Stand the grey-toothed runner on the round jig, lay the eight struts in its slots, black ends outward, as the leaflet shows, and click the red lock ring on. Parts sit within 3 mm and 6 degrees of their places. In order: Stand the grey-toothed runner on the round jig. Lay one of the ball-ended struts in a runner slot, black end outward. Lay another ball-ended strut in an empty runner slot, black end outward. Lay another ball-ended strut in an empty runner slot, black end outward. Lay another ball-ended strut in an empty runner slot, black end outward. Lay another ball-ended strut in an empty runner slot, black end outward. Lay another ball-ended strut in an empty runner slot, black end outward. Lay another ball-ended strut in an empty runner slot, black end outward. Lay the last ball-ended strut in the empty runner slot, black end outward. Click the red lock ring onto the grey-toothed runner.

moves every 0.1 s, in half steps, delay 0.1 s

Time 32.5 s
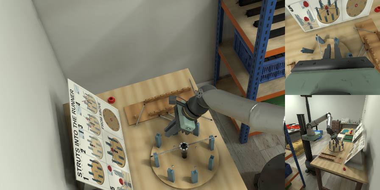C551 R489794442438578492497508600011e578707386

R505502552498522473500
R505504553498522473500
R505508552497522475500e467520523
R505510552497522475500e465528523
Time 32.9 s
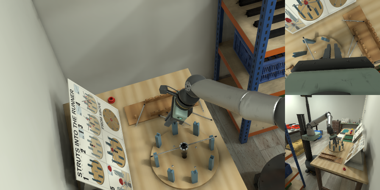C551 R490795454455589500516508598011e573704393

R506512550496522473500e463530528
R507516552496522473500e460536531
R507522552498522473500
R506534550497522475500
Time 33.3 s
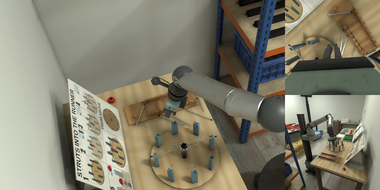C551 R491798466474597504534505594011e565711399

R507550548497520475500
R505560536497516480500
R503562520498510488500
R501552507e486534507
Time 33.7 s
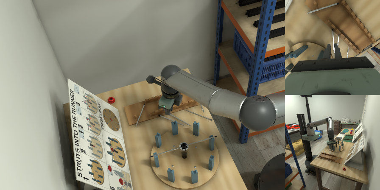C551 R492809475492600504547500588011e555722408

R499532502e494522500
R500518500
R500510500
hold
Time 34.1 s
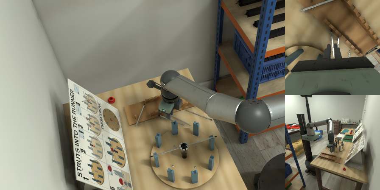C551 R492816475492600504548500588011e553727409

hold
hold
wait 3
R500520500
R501538498
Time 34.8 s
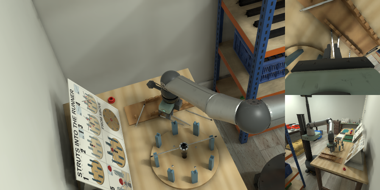C551 R492817475492600504547500588011e553727409

R500536500500498500500
R500524500
R500512500
hold
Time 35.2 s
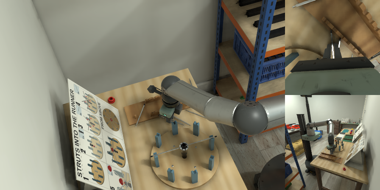C551 R492824475492600504547500588011e552731410

hold
R500500500500500500489
hold
hold
hold
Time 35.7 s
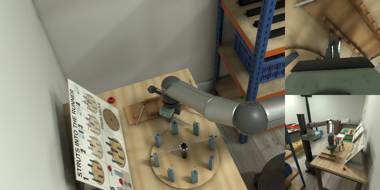C551 R492824475492600504547500588003e552731410

hold
hold
R500470500
R501440498e511474489
R502416494500494500500
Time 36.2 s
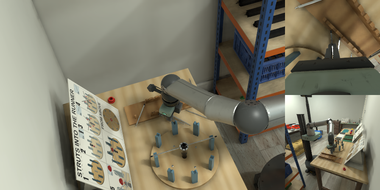C551 R492819475492600504547500588003e552729410

R503406488501488498500
R506412479501478498500
R508432469501468498500
R507454466501464498500e523470479
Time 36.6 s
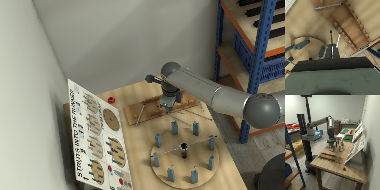C551 R493800471492600504535499594003e557718407

R508474464500464500500
R508492462500462500500
R510496465501462498500
R508500464501464498500
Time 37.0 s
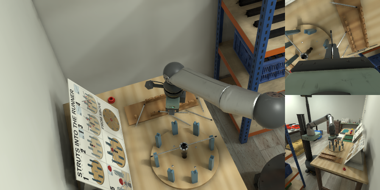C551 R495795463491600502506499600003e562712403

R508502464501464498500
R508500464501464498500
R510500465501464498500
R510500465500464500500e517488485
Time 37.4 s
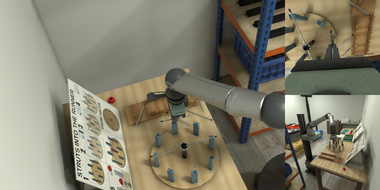C551 R497795456493600500478498598003e566708400

R508500464500464500500e514490486
R508500464501462498500e515488489
R510502465501462498500e514488491
R510502465500464500500e514488491
